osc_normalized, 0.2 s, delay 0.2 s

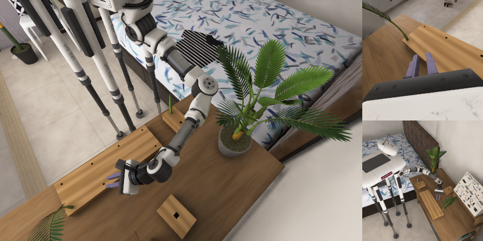R 434 -521 103, -71 -50 -50, -57 82 0, 19. Base. Camera 719 -505 754, -25 46 -85, 86 50 2

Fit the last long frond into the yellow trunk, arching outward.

[-0.094, -0.268, -0.047, 0.026, -0.043, -0.117, 0.65, 0.000, 0.000, 0.000]
